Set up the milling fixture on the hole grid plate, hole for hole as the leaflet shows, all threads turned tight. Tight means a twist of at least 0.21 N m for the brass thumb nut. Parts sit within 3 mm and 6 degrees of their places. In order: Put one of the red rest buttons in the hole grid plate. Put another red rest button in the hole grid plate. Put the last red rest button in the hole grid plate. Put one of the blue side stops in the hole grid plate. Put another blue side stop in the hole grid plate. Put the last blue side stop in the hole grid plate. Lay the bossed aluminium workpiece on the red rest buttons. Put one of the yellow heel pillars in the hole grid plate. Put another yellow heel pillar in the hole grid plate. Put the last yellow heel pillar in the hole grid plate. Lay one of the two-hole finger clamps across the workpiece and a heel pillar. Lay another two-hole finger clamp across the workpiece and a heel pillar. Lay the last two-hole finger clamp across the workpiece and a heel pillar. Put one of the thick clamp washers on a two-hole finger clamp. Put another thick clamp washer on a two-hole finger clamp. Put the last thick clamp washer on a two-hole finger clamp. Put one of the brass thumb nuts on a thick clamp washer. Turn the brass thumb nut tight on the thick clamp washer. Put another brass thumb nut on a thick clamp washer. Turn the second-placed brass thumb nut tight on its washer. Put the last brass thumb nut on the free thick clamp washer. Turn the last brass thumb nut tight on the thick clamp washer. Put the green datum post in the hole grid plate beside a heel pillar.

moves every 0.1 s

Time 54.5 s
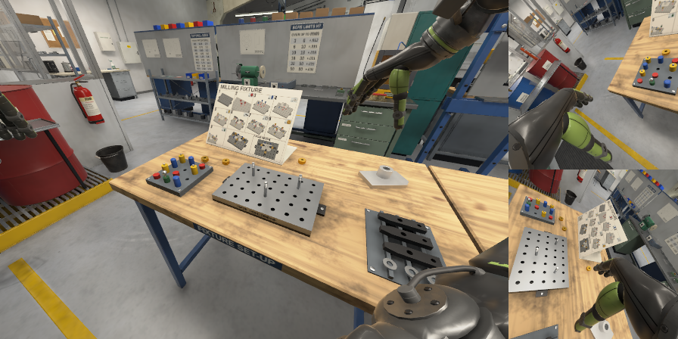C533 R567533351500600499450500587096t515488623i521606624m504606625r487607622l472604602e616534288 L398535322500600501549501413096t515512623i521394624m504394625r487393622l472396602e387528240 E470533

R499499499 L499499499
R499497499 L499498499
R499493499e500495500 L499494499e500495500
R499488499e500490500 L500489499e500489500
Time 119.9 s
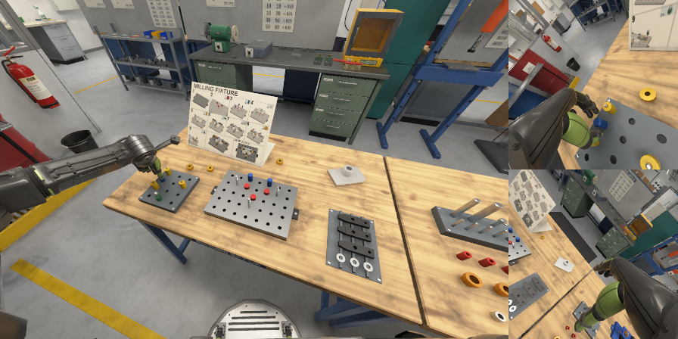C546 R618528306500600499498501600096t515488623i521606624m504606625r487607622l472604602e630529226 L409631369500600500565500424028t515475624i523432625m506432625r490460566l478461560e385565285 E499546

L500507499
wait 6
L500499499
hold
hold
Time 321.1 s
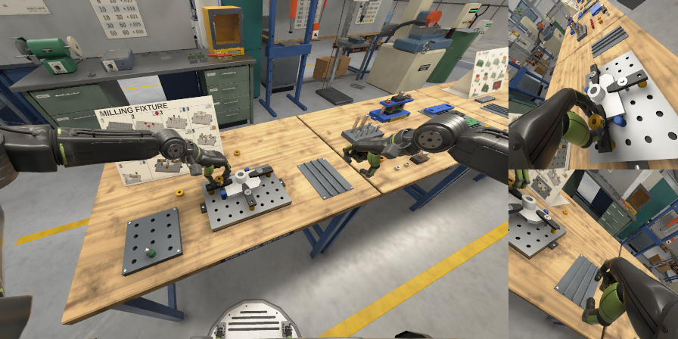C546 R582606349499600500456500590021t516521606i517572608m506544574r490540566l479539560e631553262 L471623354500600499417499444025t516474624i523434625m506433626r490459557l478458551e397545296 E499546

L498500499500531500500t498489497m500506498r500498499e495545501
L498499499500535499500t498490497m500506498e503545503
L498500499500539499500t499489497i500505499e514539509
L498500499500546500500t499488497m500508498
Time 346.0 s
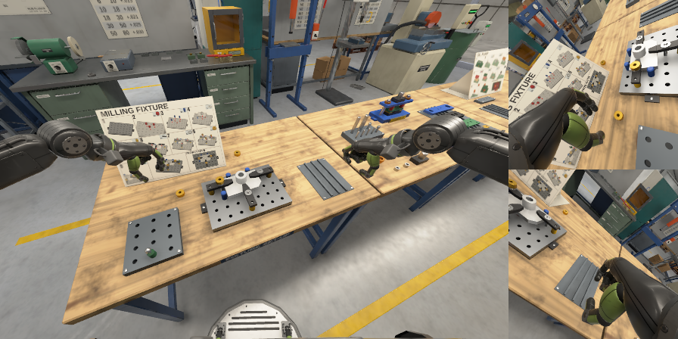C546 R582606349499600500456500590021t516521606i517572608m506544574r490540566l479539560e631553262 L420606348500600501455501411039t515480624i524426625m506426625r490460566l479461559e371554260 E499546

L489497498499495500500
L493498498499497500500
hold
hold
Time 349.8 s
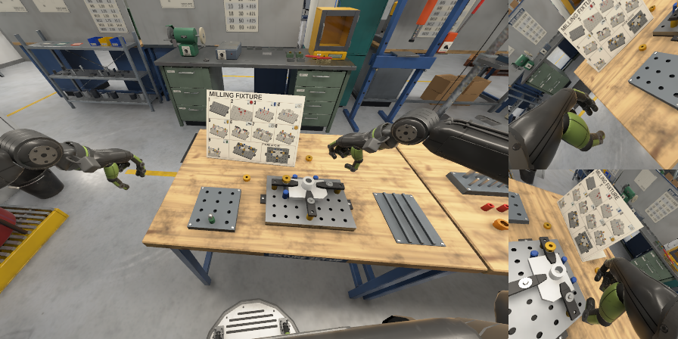C546 R567606358499600500446500584021t516521606i517572608m506544574r490540566l479539560e627553277 L404606336500600500469500405039t515480624i524426625m506426625r490460566l479461559e368554243 E492546

E421500
E437500
hold
hold
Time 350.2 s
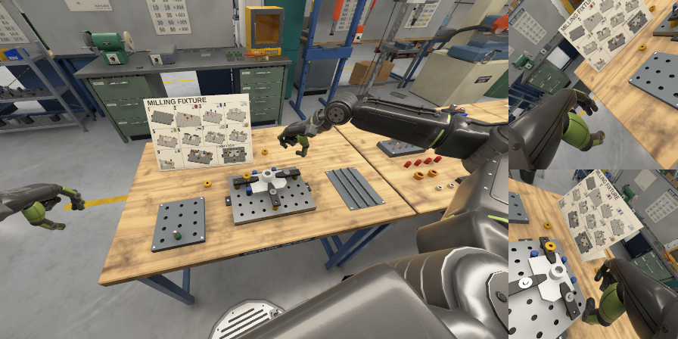C546 R533606371499600500426500568021t516521606i517572608m506544574r490540566l479539560e611553307 L381606309500600500494500400039t515480624i524426625m506426625r490460566l479461559e370554209 E478546

hold
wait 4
Rt500500501i500501502m500500501
Rt501495509i500508510m499501512
Rt501484517i501520517m498514535
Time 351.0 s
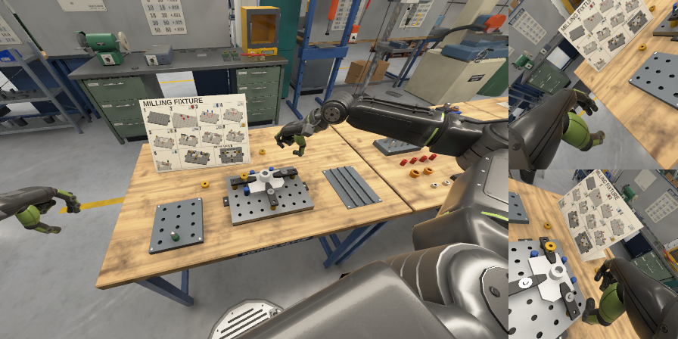C546 R532606371499600500426500567023t517521609i517575612m506543577r490540566l479539560e610553308 L380606307500600500495500400039t515480624i524426625m506426625r490460566l479461559e370554207 E477546

Rt501473516i504527514m499537547
Rt498472507i506523505m501557537
Rt499483500i506511499m502549516
Rt498492499i504504499m501528502
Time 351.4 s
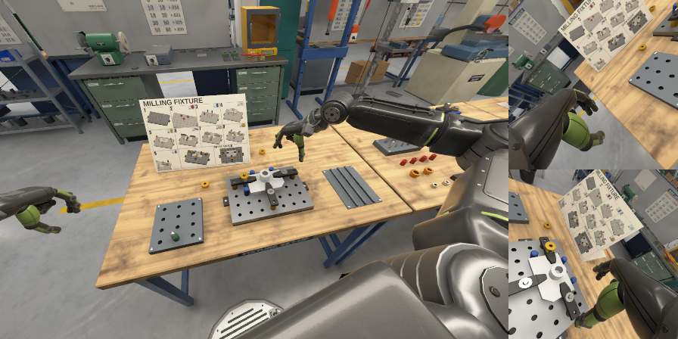C546 R532606371499600500426500567093t516491623i522602625m506596626r490540566l479539560e610553308 L380606307500600500495500400039t515480624i524426625m506426625r490460566l479461559e370554207 E477546

Ri502504499m500511499
Rt499498500
hold
Rt500502501i500499501m500499500
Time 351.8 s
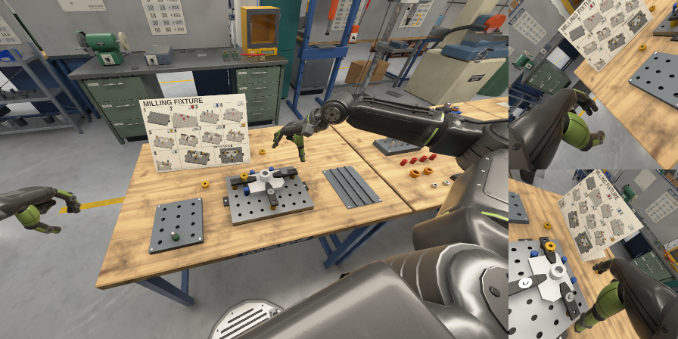C546 R532606371499600500426500567096t515487623i524606624m506606625r490540566l479539560e610553308 L380606307500600500495500400039t515480624i524426625m506426625r490460566l479461559e370554207 E477546

R494499498500497500500t500512501i500488501m500488500
R484499497500494500500t500512501i500488501
R472502497500491499500t500513500i500488500m500488500
R460506496501489499500t500512500i500489500m500488500
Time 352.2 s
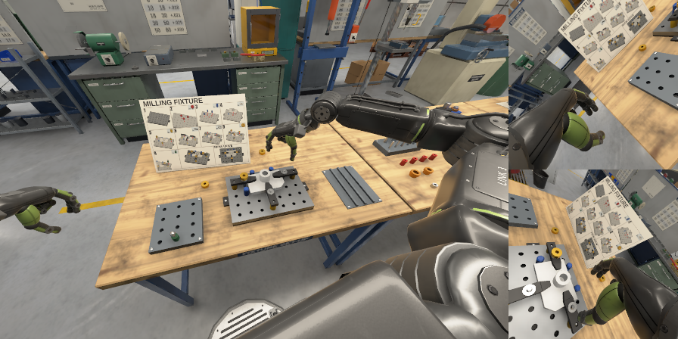C546 R523607370500600500419500559075t515502624i524591625m506593625r490540566l479539560e606553313 L380606307500600500495500400039t515480624i524426625m506426625r490460566l479461559e370554208 E477546

R451510495501488500500t500513500i500489500m500488500
R448512494500487501500t500514500i500488500m500488500e465498527
R447512493500485500500t500512500i500489500m500488500e462499526
R447511493500482500500t500502500i500499500m500499500l500500499
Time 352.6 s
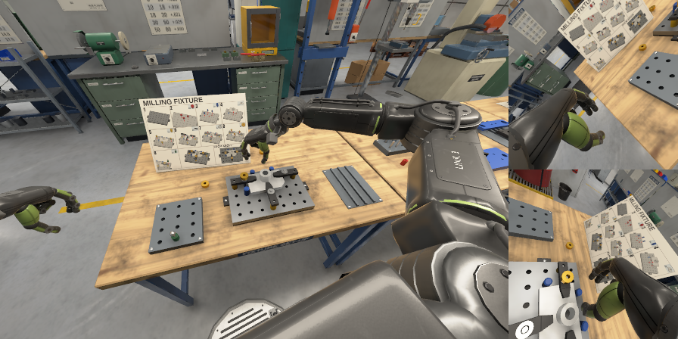C546 R500612368501600500408501539045t515517624i524577626m506578625r490540566l479539560e592552324 L380606307500600500495500400039t515480624i524426625m506426625r490460566l479461559e370554207 E477546

R447512493500480501500t500506499i500497499m500497499r500500498l500500497
R448513494501479501500t500498500i500499500m500499500r500500501l501500500
R448513494501480500500t500503500i500495500m500495500r499500500l501500500
R448513494500482500500i500498500r500500501l500500502e446513513
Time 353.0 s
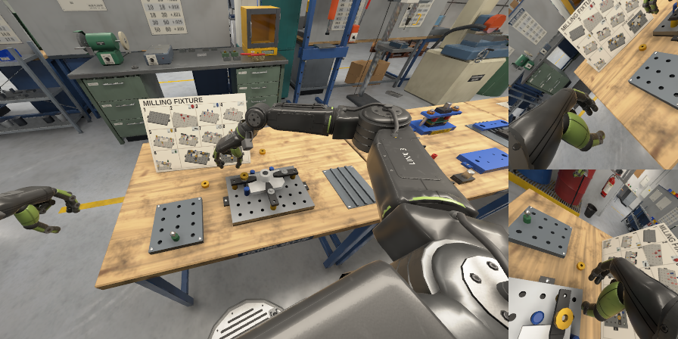C546 R476619365501600500400501509041t515518624i524574625m506575625r490540566l479539559e571558333 L380606307500600500495500400039t515480624i524426625m506426625r490460566l479461559e370554207 E477546

R450514494500484501500t500504500m500499500l499500500e446514509
R452517494501485501500t500499500i500499500
R459521494501485500500t500504500i500497500m500498500r500500499l500500499
R468522496500486500500t500499500i500500501m500499500r500500501l501500500
